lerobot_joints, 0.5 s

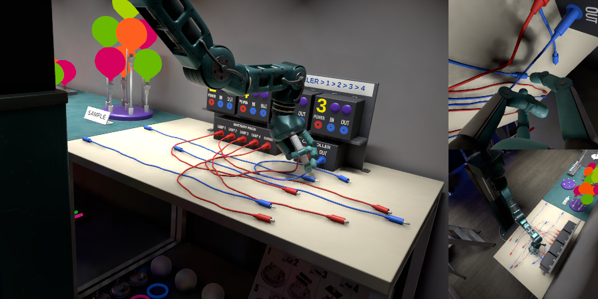R joints 17 38 54 4 -94 69, 564 -220 37, 4 -57 -82, 7 -82 57, 33, tips 0 30 107, 19 11 152, -19 11 152. Torso joints 684. Base. Camera -373 -567 367, 80 52 -29, 56 -82 8
{"j1.pos": 16.9, "j2.pos": 38.0, "j3.pos": 54.4, "j4.pos": 4.5, "j5.pos": -94.4, "j6.pos": 68.7, "grip.pos": 22, "thumb_x.pos": 0.0, "thumb_y.pos": 29.8, "thumb_z.pos": 106.7, "index_x.pos": 19.3, "index_y.pos": 11.2, "index_z.pos": 152.4, "middle_x.pos": -18.7, "middle_y.pos": 10.8, "middle_z.pos": 152.2, "t1.pos": 683.9, "forward.pos": 0.0, "left.pos": 0.0, "turn_left.pos": 0.0}

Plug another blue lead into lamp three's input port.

{"j1.pos": 17.0, "j2.pos": 38.4, "j3.pos": 50.3, "j4.pos": 4.5, "j5.pos": -90.7, "j6.pos": 68.2, "grip.pos": 22, "thumb_x.pos": 0.0, "thumb_y.pos": 29.7, "thumb_z.pos": 106.7, "index_x.pos": 19.1, "index_y.pos": 11.3, "index_z.pos": 152.4, "middle_x.pos": -18.8, "middle_y.pos": 10.8, "middle_z.pos": 151.8, "t1.pos": 683.9, "forward.pos": 0.0, "left.pos": 0.0, "turn_left.pos": 0.0}
